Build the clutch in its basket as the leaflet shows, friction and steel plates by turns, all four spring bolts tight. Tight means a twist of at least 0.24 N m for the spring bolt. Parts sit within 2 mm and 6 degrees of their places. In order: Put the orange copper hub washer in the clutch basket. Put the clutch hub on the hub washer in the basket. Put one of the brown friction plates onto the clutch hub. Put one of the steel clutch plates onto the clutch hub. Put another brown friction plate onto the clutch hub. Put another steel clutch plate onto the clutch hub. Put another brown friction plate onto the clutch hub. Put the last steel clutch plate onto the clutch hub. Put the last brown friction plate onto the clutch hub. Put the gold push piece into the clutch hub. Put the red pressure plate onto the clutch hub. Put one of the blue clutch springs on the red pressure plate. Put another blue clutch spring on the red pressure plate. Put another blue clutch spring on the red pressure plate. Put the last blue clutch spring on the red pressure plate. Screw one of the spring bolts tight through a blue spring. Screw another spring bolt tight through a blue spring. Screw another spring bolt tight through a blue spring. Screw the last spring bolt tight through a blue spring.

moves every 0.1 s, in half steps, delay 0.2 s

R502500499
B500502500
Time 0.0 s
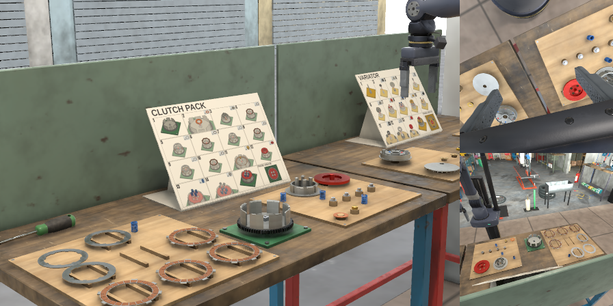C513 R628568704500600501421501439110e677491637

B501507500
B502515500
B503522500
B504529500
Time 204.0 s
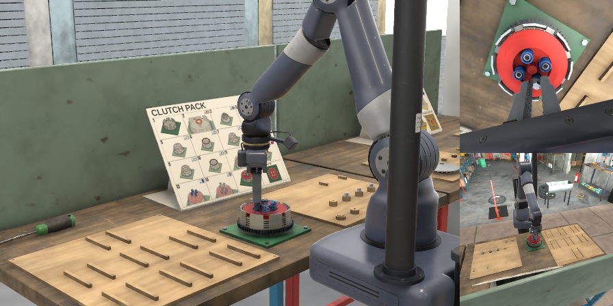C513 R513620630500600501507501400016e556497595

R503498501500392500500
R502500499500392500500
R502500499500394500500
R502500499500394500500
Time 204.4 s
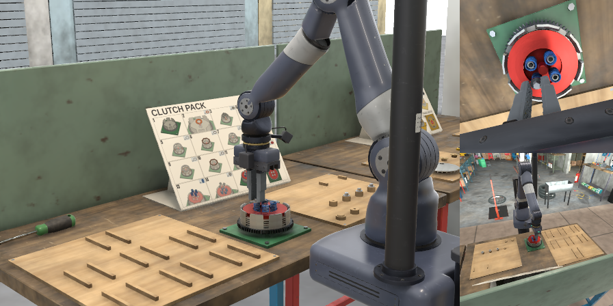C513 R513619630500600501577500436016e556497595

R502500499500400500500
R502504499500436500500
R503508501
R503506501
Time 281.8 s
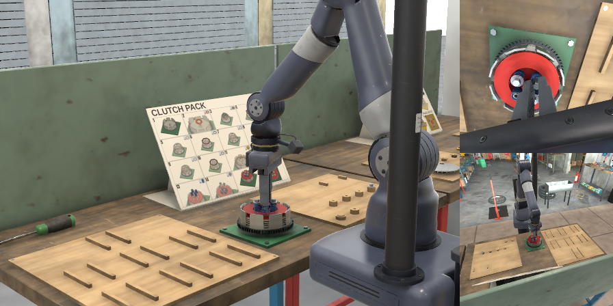C513 R518619625499600500455500410009e559495592

R503500501500606500500
R503500501500606500500
R503500501500606500500
R503500501500608500500
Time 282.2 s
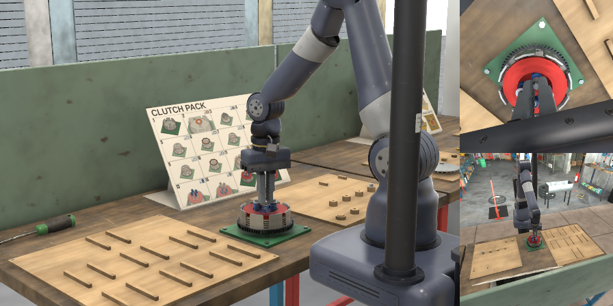C513 R518619625499600501405500469009e559495592

R503500501500608500500
R503500501500608500500
R503500501500606500500
R503500501500606500500
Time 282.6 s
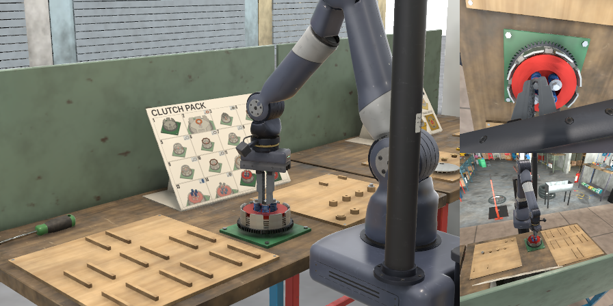C513 R518620625499600501412499547009e559495592

R503500501500606500500
R503500501500606500500
R503500501500606500500
R503500501500600500500
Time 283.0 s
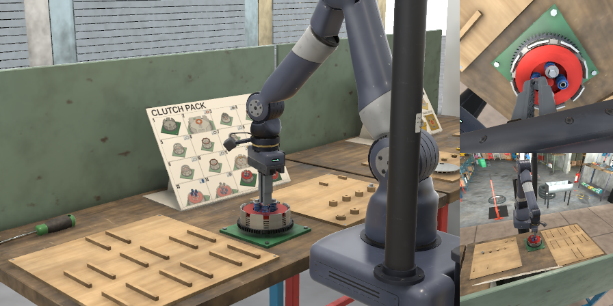C513 R518620625499600500473499596009e559495592

R503500501500566500500
R503500501500528500510
R503500501500508500507
hold
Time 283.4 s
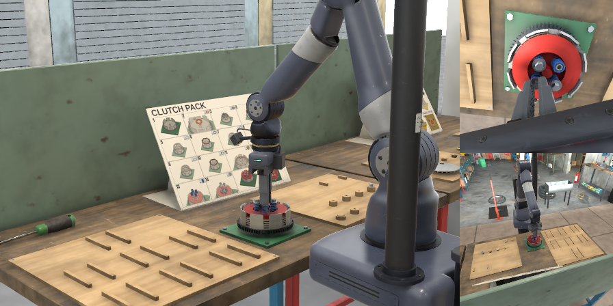C513 R518620625499600500538500592009e559495592

hold
R502498499500492500500
R502498499500456500500
R502500499500416500500
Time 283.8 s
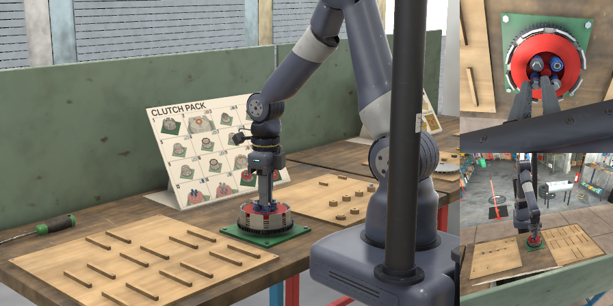C513 R518620625500600500542500591016e559495592

R500500500500396500500
R500500500500392500500
R502500499500394500500
R503498501500394500500
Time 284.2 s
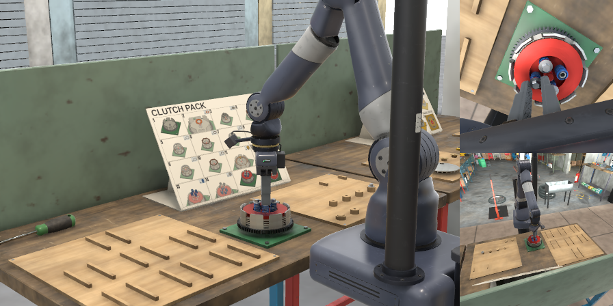C513 R518620625500600500491500600016e559495592

R503498501500392500500
R500500500500392500500
R502500499500394500500
R502498499500394500500
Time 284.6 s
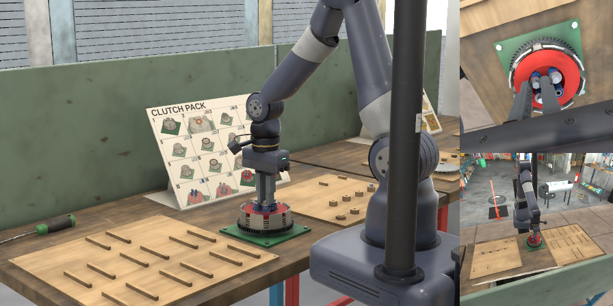C513 R518620625500600501421500562016e559495592

R503498501500392500500
R500500500500392500500
R500500500500392500500
R502500499500392500500
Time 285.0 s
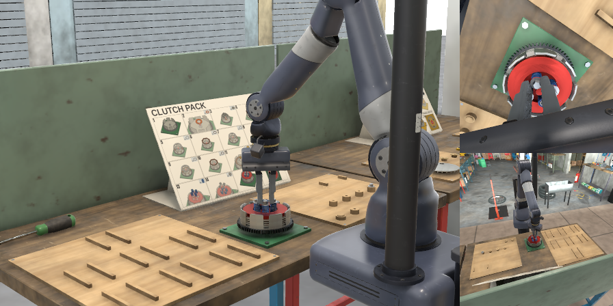C513 R518620625500600501401500487016e559495592

R503500501500392500500
R503498501500392500500
R502498499500394500500
R502500499500394500500
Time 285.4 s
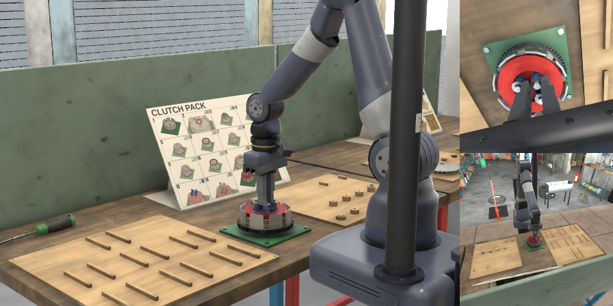C513 R518620625500600501441501419016e559495592

R502500499500392500500
R500500500500394500500
R500498500500394500500
R503498501500392500500
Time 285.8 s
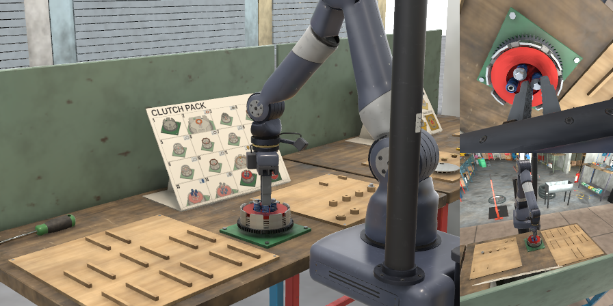C513 R518620625499600501527501404016e559495592

R503498501500392500500
R502500499502394499500
R502500499502392499500
R502500499500400500500
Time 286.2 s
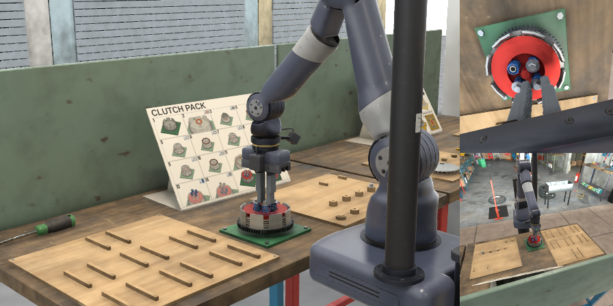C513 R518620625500600500583500444016e559495592

R500500500500438500500
R500500500500478500500
hold
R503498501500500500484
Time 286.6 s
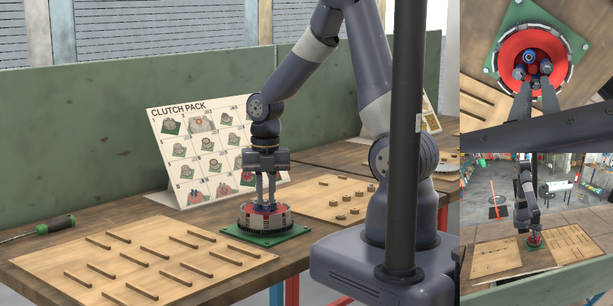C513 R518620625500600501600500507016e559495592

hold
hold
hold
hold
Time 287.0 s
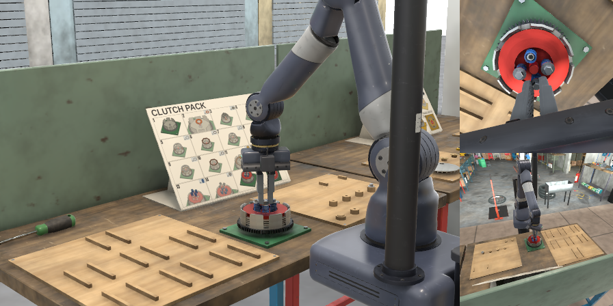C513 R518620625500600501600500510010e559495592

hold
R502500499500544500500
R502500499500590500500
R502500499500606500500
R502500499501606502500
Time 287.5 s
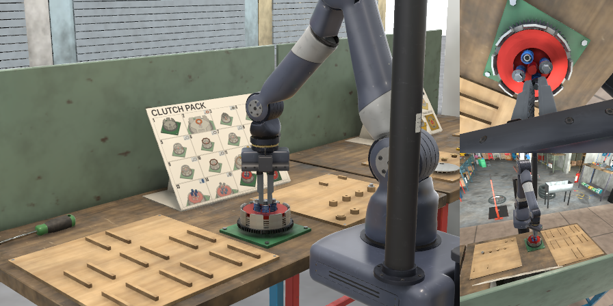C513 R518620625500600501599500487009e559495592

R502500499501606502500
R502500499498608501500
R503500501498608501500
R501500502500606500500
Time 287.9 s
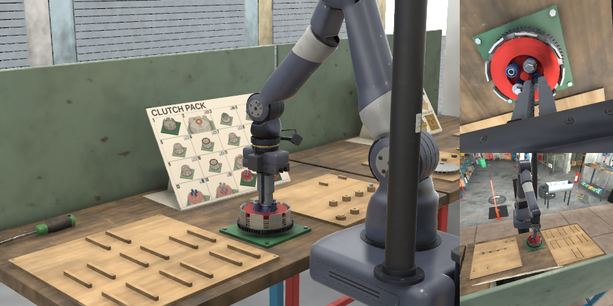C513 R518620625500600501560501420009e559495592

R501500502500606500500
R501500502500606500500
R501500502501608502500
R501500502500606500500
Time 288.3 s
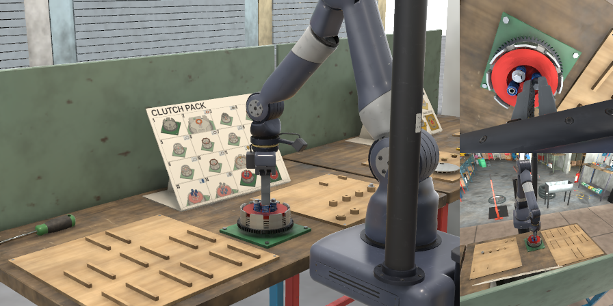C513 R518620625500600500484500401009e559495592

R501500502500608500500
R501500502500606500500
R501500502502606499500
R501500502502606499500
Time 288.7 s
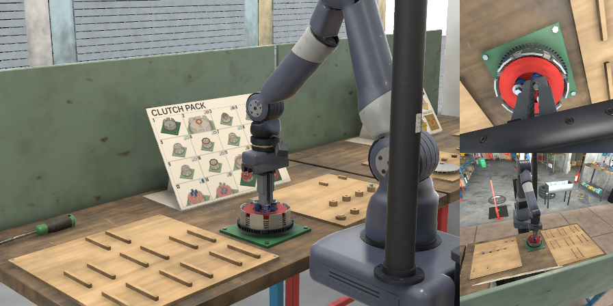C513 R518620625500600500418500443009e559495592

R503500503501608502500
R503500503501608502500
R503500503500606500500
R503500503502606499500
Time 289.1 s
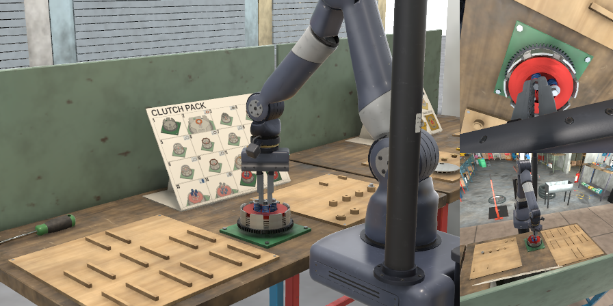C513 R518620625499600500404499528009e559495592

R503500503502606499500
R503500503500608500500
R503500501500606500500
R503500501500606500500
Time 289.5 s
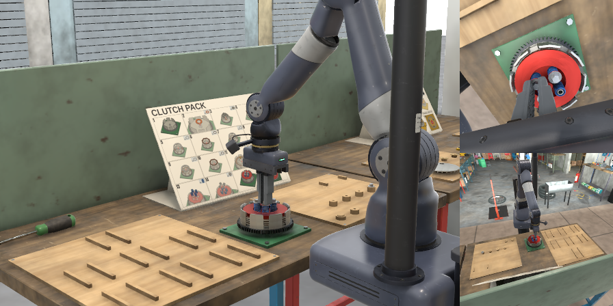C513 R517620625499600500454499589009e559495592

R504500500500606500500
R504500500500600500500
R504500500500566500500
R503500501499528498510
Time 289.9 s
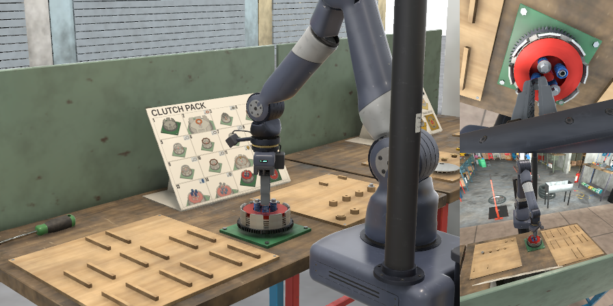C513 R517620625499600501521500598009e559495592

R503500501499508498507
hold
hold
R502498499500492500500
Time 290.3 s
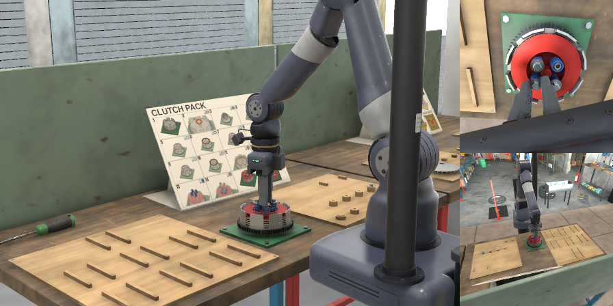C513 R518620625500600500542500591016e559495592

R502498499500454500500
R502498499500414500500
R502500499500396500500
R502500499501394502500
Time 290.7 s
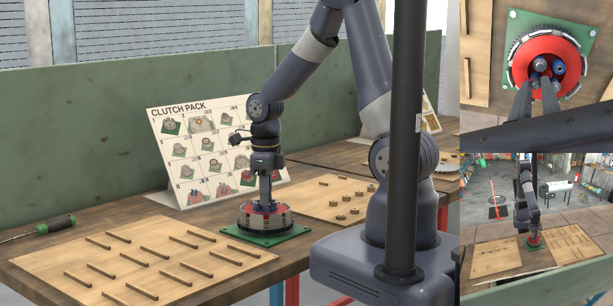C513 R518620625500600500520500598016e559495592

R503500501500392500500
R501498502500392500500
R500500500500394500500
R502500499500392500500
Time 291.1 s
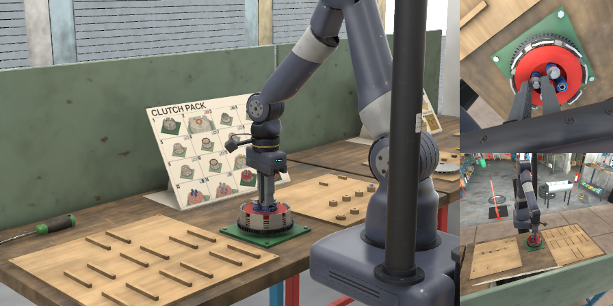C513 R518620625500600501443499582016e559495592

R502500499500392500500
R503498501500392500500
R503498501500392500500
R502500499500394500500
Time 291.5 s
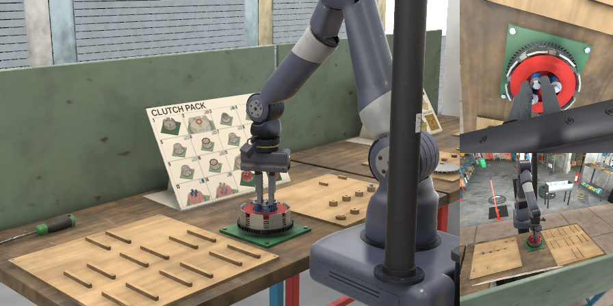C513 R518620625500600501401500516016e559495592

R500500500500394500500
R500500500500392500500
R502498499500392500500
R502498499500392500500
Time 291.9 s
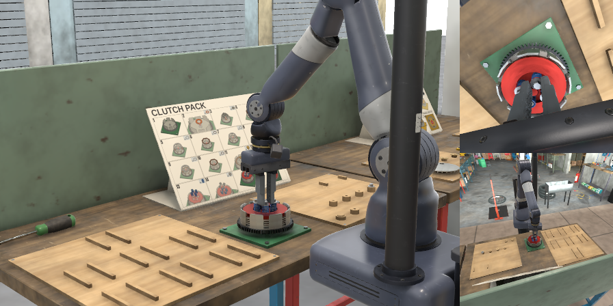C513 R518620625499600501420500440016e559495592

R503498501500394500500
R501500502500394500500
R502500499500392500500
R502500499502394499500
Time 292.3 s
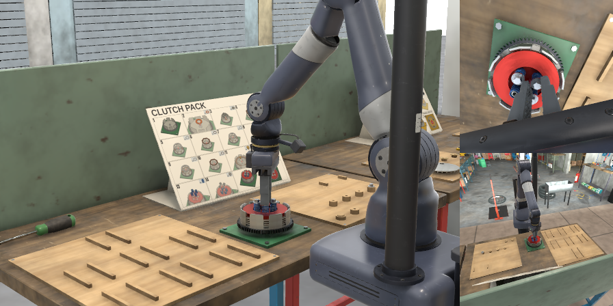C513 R518620625499600500488500401016e559495592

R502500499502394499500
R500498500500394500500
R502498499500392500500
R503500501500392500500
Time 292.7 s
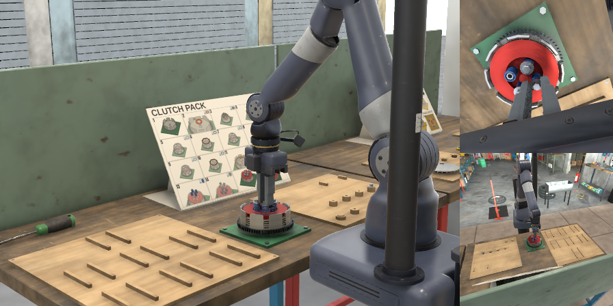C513 R518620625500600501563501422016e559495592

R502500499500392500500
R500500500500400500500
R502504499500438500500
R503508501500478500500
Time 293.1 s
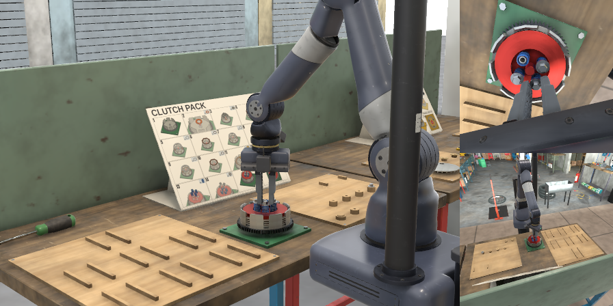C513 R518620625500600501600500491016e559495592

R503506501
R503506501500500500484
hold
hold
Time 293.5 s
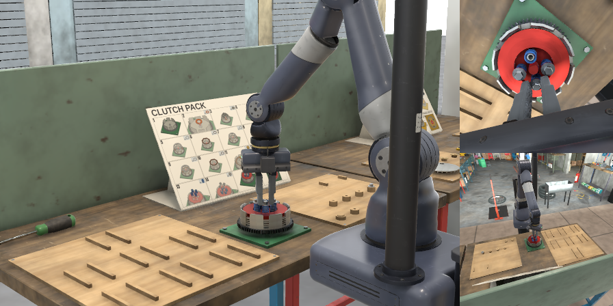C513 R518620625500600501599500510016e558495592

hold
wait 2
R503512501500518500500
R503516501500538500500
R503518501500568500500
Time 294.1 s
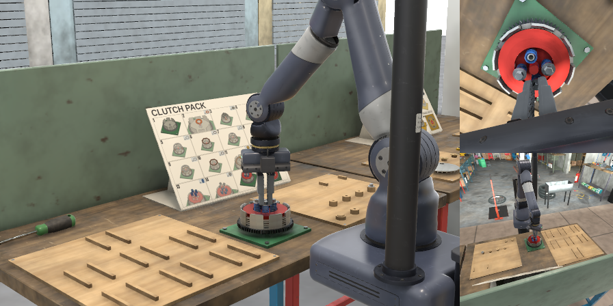C513 R518620625500600501600500509009e558495592

R503518501500594500500
R503520501500608500500
R503520501499608498500
R503520501499608498500
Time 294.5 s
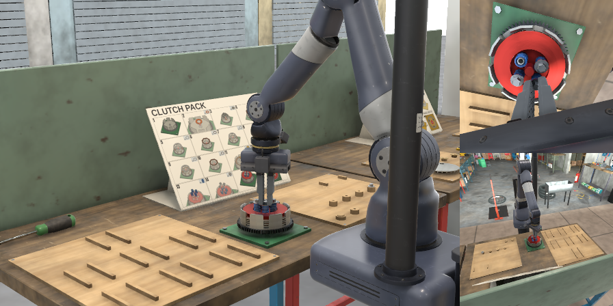C513 R518620625499600501593501465009e558495592

R503522501500610500500
R503522501500612500500
R501524502498612501500
R501524502498612501500
